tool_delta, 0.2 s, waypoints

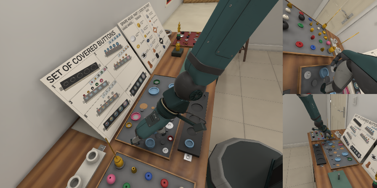R -25 441 243, -7 99 12, -94 -2 -33, 24, tips 16 19 107, 16 74 108, 6 43 74. Camera 474, -8 68 73, 99 12 0

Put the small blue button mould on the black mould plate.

R500499504500500500501t500500500i500500500m500500500
